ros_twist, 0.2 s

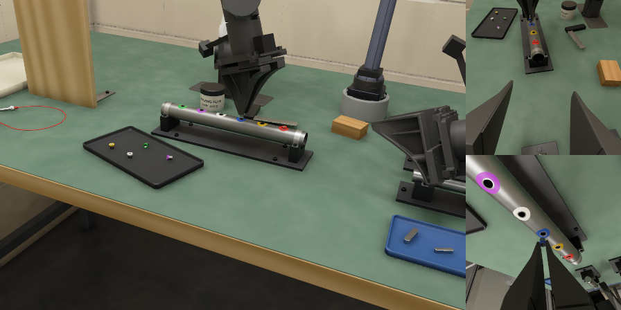R 296 -154 879, 12 35 -93, -95 32 -1, 8. L 285 92 909, -8 -89 -45, -96 18 -19, 75. Camera 977 175 1189, -79 -40 -47, -47 88 4

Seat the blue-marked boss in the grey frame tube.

right_twist: {linear: {x: 0.000, y: 0.000, z: -0.006}, angular: {x: -0.01, y: 0.01, z: 0.00}}
right_gripper: {position: 0.005}
left_twist: {linear: {x: 0.000, y: 0.000, z: 0.000}, angular: {x: 0.00, y: 0.00, z: 0.00}}
left_gripper: {position: 0.075}
